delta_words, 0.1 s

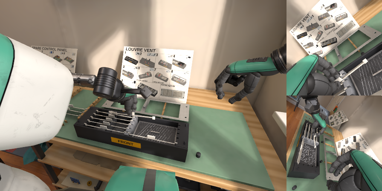R 240 237 372, -13 98 13, -74 -18 64, 15, tips 15 32 124, 23 61 125, 6 62 125, -10 41 66, -21 39 60. L -53 357 459, 1 99 10, -27 10 -96, 0, tips 15 -40 124, 23 -55 125, 6 -53 126, -10 -43 56, -22 -42 51. Base. Camera 499, -1 52 85, 100 1 0

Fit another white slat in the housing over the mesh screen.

R right 0 tipaway 0 open 1t500500500m500500500l499500499 L right 45 near 28 tipaway 0 open 1t501485494i499506498m499508496r500500500l500500500
